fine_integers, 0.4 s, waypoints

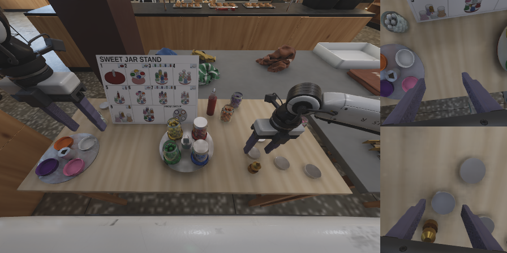R 376 -266 41, 0 0 -100, 1 -100 0, 74. L 381 315 189, 0 0 -100, 1 -100 0, 76. Base. Head 0 53. Camera 144 0 499, 60 0 -80, 0 -100 0
37562,-26572,4078,-31409,-85,40,7371,38050,31466,18919,-31407,-84,-42,7581,0,0,0,11,9212

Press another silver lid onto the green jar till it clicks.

37736,-26422,3151,-31404,-75,-5,7371,38030,31475,18867,-31407,-90,-36,7581,-18,-1,0,2,9209
